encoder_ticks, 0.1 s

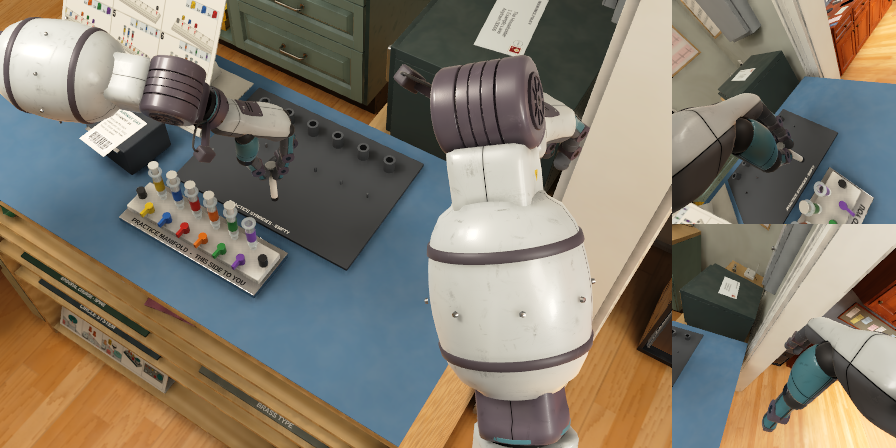R joints 113 31 -46 91 57 -109 42, 792 -155 493, 0 0 -100, 100 0 0, 119, tips 21 -14 152, 30 130 154, 6 130 155. L joints 130 64 -104 118 70 -60 48, 702 246 217, 1 0 -100, -98 22 -1, 0, tips 22 -48 153, 33 -67 155, 8 -70 154. Torso joints 473. Base. Camera 285 -440 1189, 36 44 -82, 76 -65 -2
3339,2402,1520,3085,2696,804,2525,119,21,-14,152,30,130,154,6,130,155,3533,2773,869,3390,2843,1362,2599,0,22,-48,153,33,-67,155,8,-70,154,473,0,0,2048

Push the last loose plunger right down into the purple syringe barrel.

3335,2402,1519,3086,2695,806,2524,119,21,-14,152,30,130,154,6,130,155,3531,2814,870,3457,2832,1342,2622,0,22,-55,151,32,-63,153,9,-66,152,475,0,0,2048
